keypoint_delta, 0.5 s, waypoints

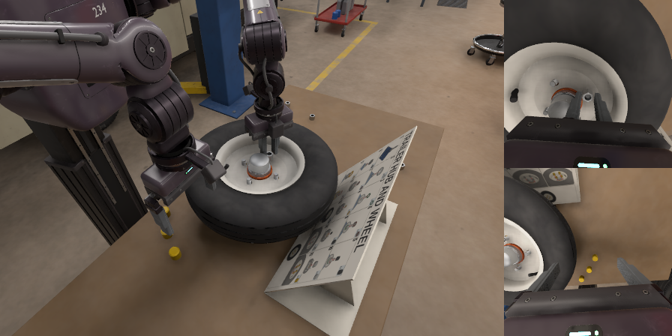R -131 416 322, -1 100 1, -55 1 -84, 110. L 28 502 563, 1 100 0, 89 -1 46, 23. Base. Camera 664, -3 71 71, 100 4 0

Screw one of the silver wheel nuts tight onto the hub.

R500500500 L500500500489501491511500509 B500500500
